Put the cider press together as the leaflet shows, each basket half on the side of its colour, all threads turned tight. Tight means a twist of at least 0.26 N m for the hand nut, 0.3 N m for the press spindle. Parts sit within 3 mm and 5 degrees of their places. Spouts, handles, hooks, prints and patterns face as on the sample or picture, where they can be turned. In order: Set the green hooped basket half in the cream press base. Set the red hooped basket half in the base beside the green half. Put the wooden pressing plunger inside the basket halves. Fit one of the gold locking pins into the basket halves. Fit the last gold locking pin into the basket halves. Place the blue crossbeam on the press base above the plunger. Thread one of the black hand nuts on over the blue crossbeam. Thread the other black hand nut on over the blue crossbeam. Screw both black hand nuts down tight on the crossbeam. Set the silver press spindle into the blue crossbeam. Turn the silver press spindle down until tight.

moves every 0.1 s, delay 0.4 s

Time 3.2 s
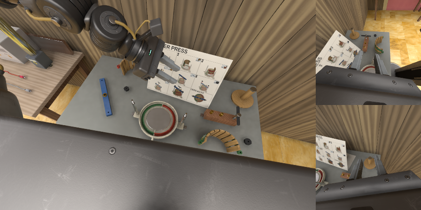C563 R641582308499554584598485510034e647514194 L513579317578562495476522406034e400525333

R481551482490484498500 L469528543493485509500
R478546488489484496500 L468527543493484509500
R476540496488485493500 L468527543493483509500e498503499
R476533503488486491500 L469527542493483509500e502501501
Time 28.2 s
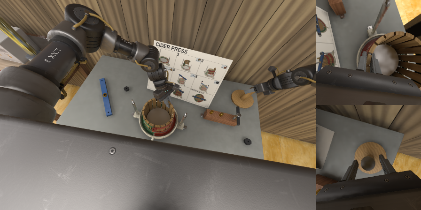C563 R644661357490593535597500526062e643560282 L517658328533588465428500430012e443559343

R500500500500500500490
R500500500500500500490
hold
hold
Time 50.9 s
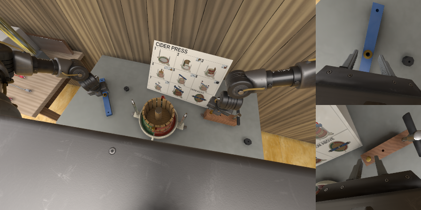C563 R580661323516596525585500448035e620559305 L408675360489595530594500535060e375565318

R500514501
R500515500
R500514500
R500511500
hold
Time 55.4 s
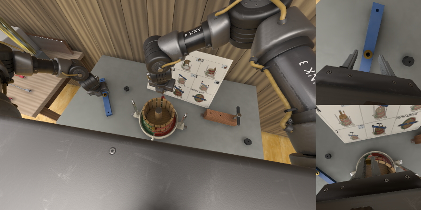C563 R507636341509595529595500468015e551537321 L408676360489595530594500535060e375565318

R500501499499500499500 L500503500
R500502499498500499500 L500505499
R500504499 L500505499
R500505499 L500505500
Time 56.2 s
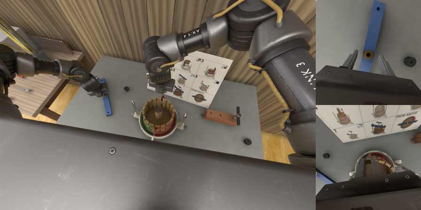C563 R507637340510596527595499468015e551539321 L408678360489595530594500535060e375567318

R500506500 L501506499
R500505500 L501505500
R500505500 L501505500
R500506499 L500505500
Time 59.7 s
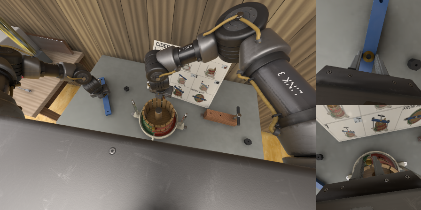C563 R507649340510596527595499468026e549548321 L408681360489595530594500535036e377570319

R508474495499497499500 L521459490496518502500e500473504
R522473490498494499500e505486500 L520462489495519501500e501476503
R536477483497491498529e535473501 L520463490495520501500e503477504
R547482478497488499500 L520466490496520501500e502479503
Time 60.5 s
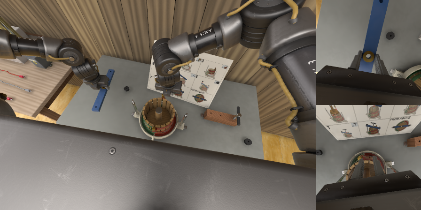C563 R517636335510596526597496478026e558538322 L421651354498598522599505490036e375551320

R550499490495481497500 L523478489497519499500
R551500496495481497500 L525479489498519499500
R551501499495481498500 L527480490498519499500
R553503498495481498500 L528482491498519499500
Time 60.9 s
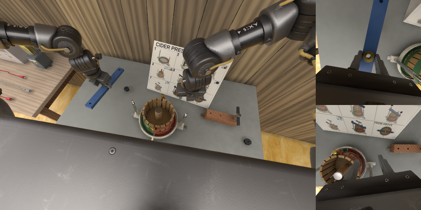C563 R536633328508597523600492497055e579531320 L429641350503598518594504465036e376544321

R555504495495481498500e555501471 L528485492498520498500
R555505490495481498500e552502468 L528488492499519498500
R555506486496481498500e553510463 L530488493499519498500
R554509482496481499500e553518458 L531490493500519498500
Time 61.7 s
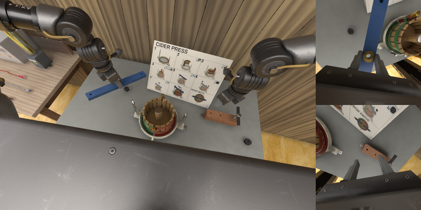C563 R582635321505599512584489553055e625532301 L452628343514599507558497419036e387535327

R539521463497483500500e529521451 L536497486500519496500
R534525460497483500500 L537498484501519496500
R530530459497483500500 L538499483501519496500
R527534462497484500500e514523459 L540499480502519495500e532501510
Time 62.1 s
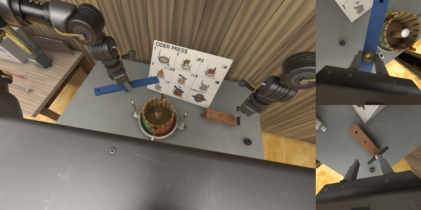C563 R602640311503600508568492573055e644540281 L465625339519598502534496406036e395533332

R527537466497485500500e511526461 L541500477502519495500
R528539473497486501500 L540502472502518496500
R528539480498487501500 L538503469501516496500
R522535488499490500500 L529505469501513496500
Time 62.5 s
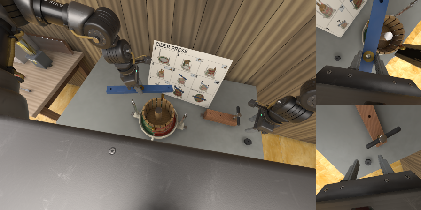C563 R616652295501600504549496587055e654549262 L481625333524597497507496400036e406535337

R515530492499493500500 L519508473501510497500
R507522496499496500500 L509510483501506498500
R502515498500498500500 L503509493
R500508499 L500505498
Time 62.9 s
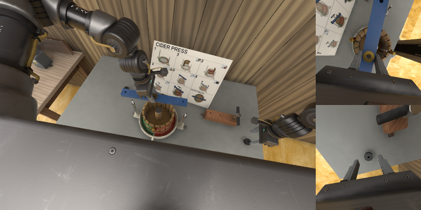C563 R627668285500600501532499595055e657558249 L497627321529595493482499402036e421537341

hold
L500499500
hold
hold
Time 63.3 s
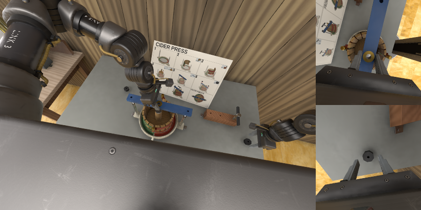C563 R630677283500600500527500596055e657562250 L501631315530595492475500403036e428542343

hold
hold
L499499500
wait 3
R500501500
R499503500 L499499500
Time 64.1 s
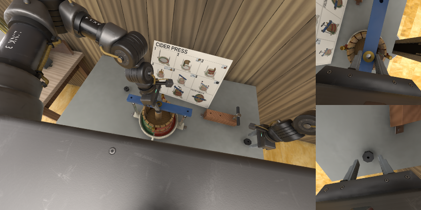C563 R630677283500600500527500596055e657563250 L501632315530595492475500403036e428543343

R499505500 L499500500500501499500
R499506500 L499503499
R500506500500501500500 L499504499
R500505499 L499504500
R500505499 L500504500
R500506499 L500504499
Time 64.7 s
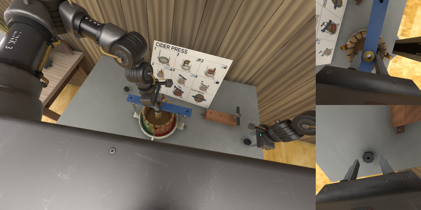C563 R630678283500600500527500596055e657563250 L501632315531595492474500403036e427543343

R500506500 L500504499
R500505500 L499504500
R500505500 L499505500
R499506500 L500505500
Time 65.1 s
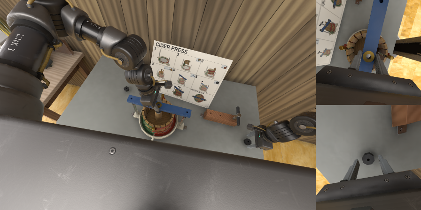C563 R630681283500600500528500596055e656565251 L501635316531595492474500403036e427545343

R499506500 L500504500
R500504500500500500460 L500504500
R500502499500500500460 L499504500
R500501499500500500460 L499504499
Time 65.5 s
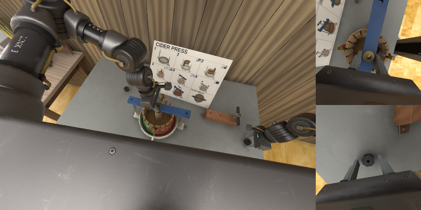C563 R630683283500600500528500596055e656566252 L501637315531595492474500403036e427548343

R500500499500500500460 L500504500
L500505500
L500504500
R500500500 L500504499e501501500
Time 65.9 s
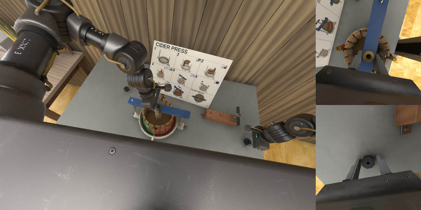C563 R630685283500600500528500596047e655567253 L501639315531595492474500403036e427550343

L500502500
hold
L499500500
hold
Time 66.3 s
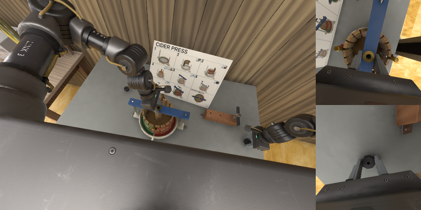C563 R630685283500600500528500596036e655567253 L501642315531595492474500403036e427552343

hold
R500494500 L500500500500500500515
R500487500500499500500 L500499500
R498477501500497500500
R495468501500494500500 L500498500
R489459502500490500500e505478493 L500494500
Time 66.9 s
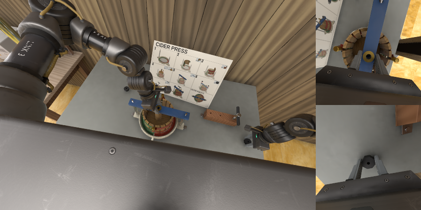C563 R630685283500600500528500596036e655567253 L501643315531595492474500403036e427552343

R482453505500487500500 L499488500
R475452510499483500500 L497480503
R471454516499481500500 L493476508500499501500
R470460524499480500500 L482479520499497502500
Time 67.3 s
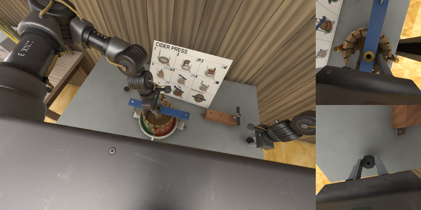C563 R629677284500600500524500597036e657563250 L501642315531595492474500403051e427552343

R470467531500479500500 L470486531499494503505
R469472535500479500500 L462492539499492504500
R465476536500479500500e478484549 L459497541498491505500e466488491
R460479534500479500500 L457500543498490506500
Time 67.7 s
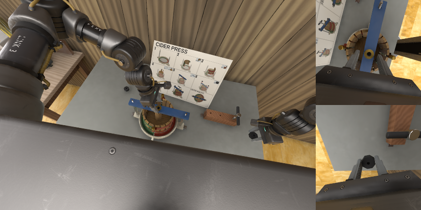C563 R620658287500600500502500600036e657555252 L500635317531595492475500403051e425546343

R457482531500480500500 L458502542499489507500
R452483527500480500500 L459506542500488507500
R448485524500479500500 L460511542500488507500
R444486520500479500500e458488548 L460518541500487507500
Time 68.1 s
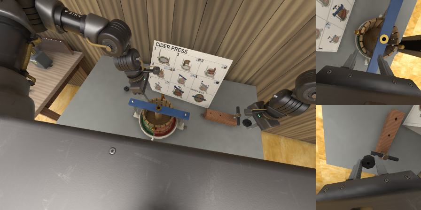C563 R607645300500600500472500596036e651549269 L486631331526596493485497401056e411540340

R443486516500480500500e456487544 L461524538500487508500
R443487512500481500500e454487540 L465531535500487507500
R442488507500481500500e451488537 L469538532501488507500
R441488502500482500500e445481534 L473544528501489506500
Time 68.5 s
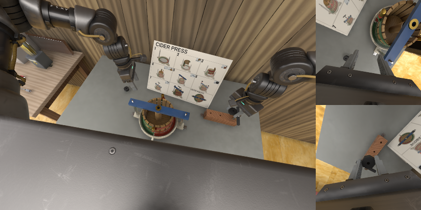C563 R591639311500600500449500586036e638544290 L471633346519598495499495400056e402539337

R441488497500483500500e444480529 L477548524501489506500
R445490489499484501500e446486523 L480548520502490505500
R450492482499485501500 L483546517502492504500
R461498478500488501500 L488540513502494503500
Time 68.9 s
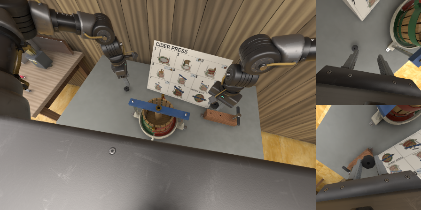C563 R565633317501600500425500566036e618539307 L454646363509600497520495402056e403545337

R473504477500491500500 L493535508501496503500
R486509485500495500500 L498525504501498502500
R494511494 L501517501
R499508499500499501500 L501508500
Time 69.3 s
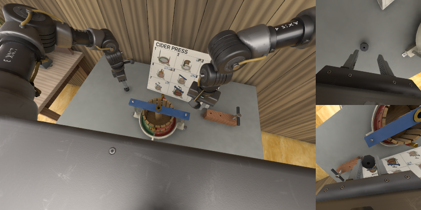C563 R542630313500600499412501547036e596533316 L445665372503600499533498406056e408558338

L501503500
R501500499500500500500
hold
hold
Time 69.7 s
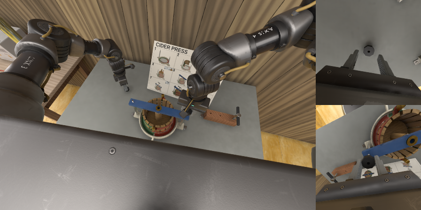C563 R534632306501600500408501539036e586536320 L443677374500600499537500407056e413566339

L500501500
R500501500 L500503500
R499502500 L501505499
R499504499 L501506499
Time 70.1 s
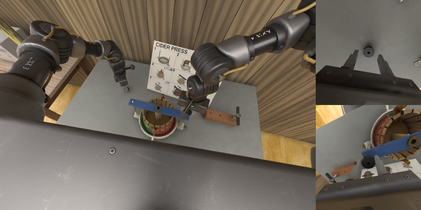C563 R534633306500600500408500538036e586537320 L443677374500600500537500407056e413567339

R500505500 L501506499
R500506500 L500506499
R500506500 L500506500
R500506500 L500506500500499500500
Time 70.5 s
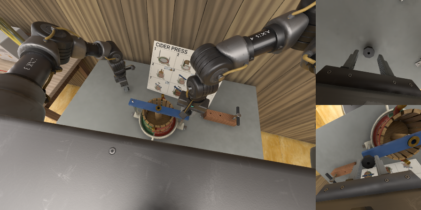C563 R534634306500600500408500538036e586537320 L443679374500600500537500407056e413568339

R500506500 L500506500
R500506500 L500506500
R500505499 L500506500
L500506500
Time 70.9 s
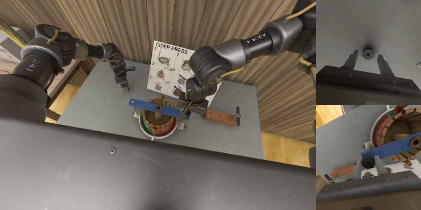C563 R534636306500600499408500538036e586539320 L443681374500600500537500407056e414570338

R500502499 L500505499
L500504499
hold
hold
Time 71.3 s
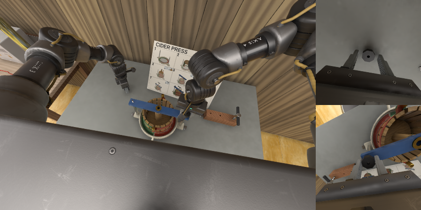C563 R534638306500600500408500538036e586542321 L443684374500600500538500407056e415572338

L501499501500500500460
L501499500500500500460
L500499500500500500460
L500500500500500500460
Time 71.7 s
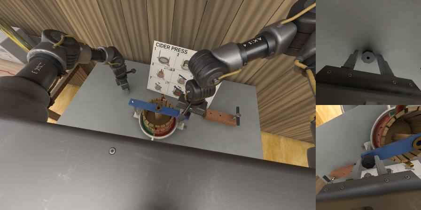C563 R534638306500600500408500538036e586542321 L443685374500600500538500407056e416573338

L500500500500500500490
L500500500500500500490
L500500500500500500490
hold
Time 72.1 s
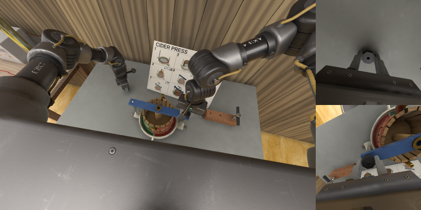C563 R534638306500600500408500538036e586542321 L443685374500600500538500407037e416573338

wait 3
L500494500
L500487500
L500477500500497500500
L500469497500495500500
L502458495500492500500
L505452490500489500500
L508448483499485500500e482466499
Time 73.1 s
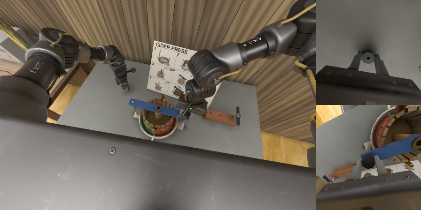C563 R534638306500600500408500538036e586542321 L443683374500600500538500407036e415571338

L511448477499483500500e484467498
L514452470499482500500e486470496
L517455465499481500500
L519461460499481500500
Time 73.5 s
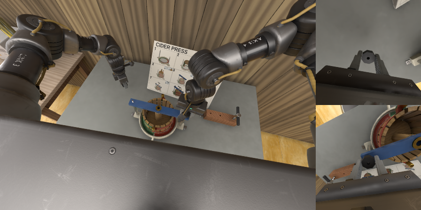C563 R534638306500600500408500538036e586542321 L444667372500600500547500412036e408561338

L521466457499481500500
L522471454499481500500e505483501
L524473452499482500500e516475504
L524477451499484500500e522475505
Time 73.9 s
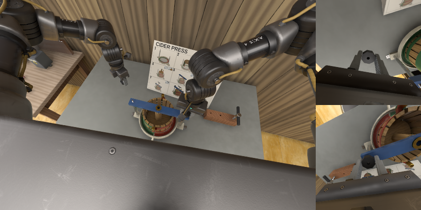C563 R534638306500600500408500538036e586541321 L450647360500600500568500426036e402548337

L523481453499486500500e526481505
L519492459499489500500
L515499469499492500500
L510507481
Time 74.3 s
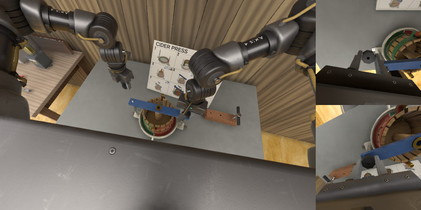C563 R534638306500600500408500538036e586541321 L457635345500600500583500444036e404540337

L505511491499498500500
L501509497
hold
hold
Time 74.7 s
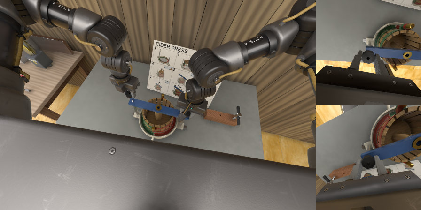C563 R534637307500600500408500538036e586541321 L466629327500600500592500461036e413535339

hold
L500500501
L500501501
L499502501
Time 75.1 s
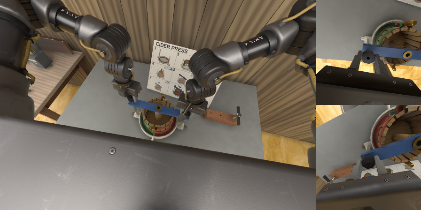C563 R534637306500600500408500538036e586541321 L468632324500600499593500462036e415538340

L500504500
L500505500
L500506500
L500506500
L500506500
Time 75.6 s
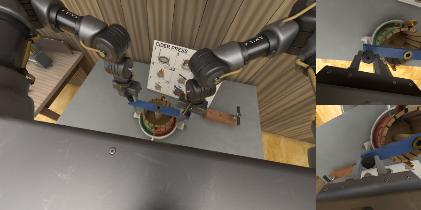C563 R534637306500600500408500538036e586541321 L467633324500600499593500462036e415538340

L500506500
L500506500
L500505500
L500503500501500500500
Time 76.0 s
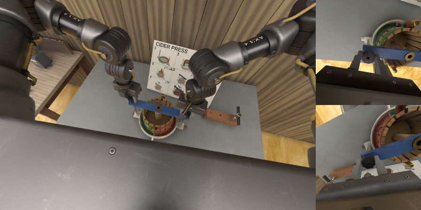C563 R534637306500600500408500538036e586541321 L467635325500600499593500462036e415540340

hold
hold
R500502499500523500500 L500501500500523501500
R500502499500546500500 L500501500500545500500
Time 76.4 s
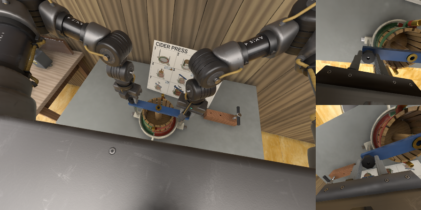C563 R534637306500600500408500538036e586541321 L467637325500600499593500462036e415542341

R500502499500557500500e499503500 L500501500500557500500e503499500
R500502499500558500500 L500501500500558500500
R500502499500559500500 L499501500500558500500
R500502499500560500500 L499501500500559500500e501499500
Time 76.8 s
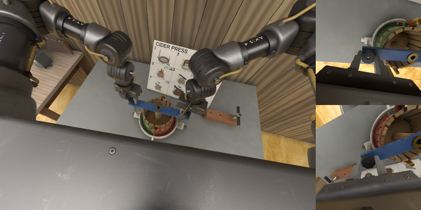C563 R534637307500600500412500548036e586541321 L468637325500600500588500453036e415542341

R501502499500560499500 L499501501500559500500
R501502499500559499500e499503500 L499501501500558500500
R501502499500560500500 L499501501500559500500
R500502498500560499500e496495501 L499501501500559500500e501498500
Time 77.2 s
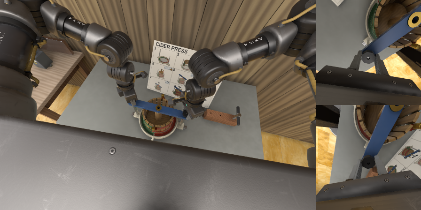C563 R534638307500600500463500593036e586542321 L468638325500600500537500407036e416542341

R500502498500559499500e494490502 L499501502500558500500
R500502498500559499500 L499501502500558500500
R500502498500559499500e499500501 L500501502500558500500
R500502498500560499500 L500502502500555500511
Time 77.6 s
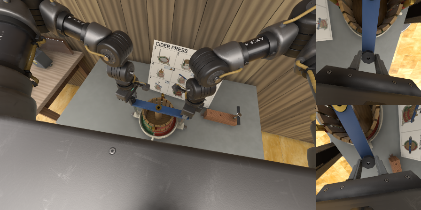C563 R534637307500600500553501585036e587543321 L468637324500600500448500414036e416541341

R500502498500559499500 L500502502500536500500
R500502498500559499500e497503501 L500502502500516500500
R499502498500559500500
R499502498500560500500 L500500500500501500500
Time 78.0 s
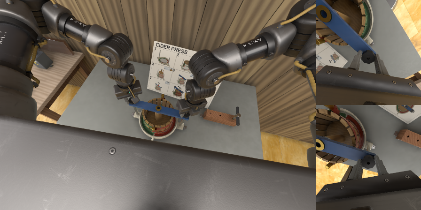C563 R534639307500600500598500518036e586542321 L467638324500600500402500479036e416542341

R499502498500560500500
R499502498500560500500e500503501
R499502498500559500500
R499502498500559500500e497500500
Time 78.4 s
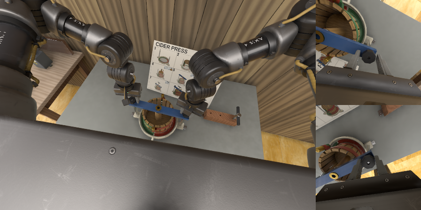C563 R534638307500600500581500441036e586542320 L467638324500600500401500512047e416541341

R499502499500559500500e493492500
R499502499500560500500
R499502499500560500500e498497501
R499502499500556500511
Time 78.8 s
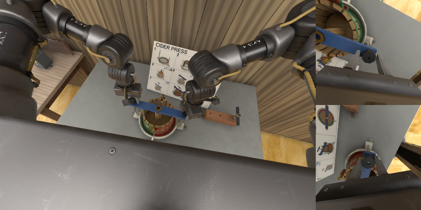C563 R534639307500600500510500401036e587545321 L467639325500600500401500512047e416542341

R499502499500537500500
R499502499500516500500
hold
hold
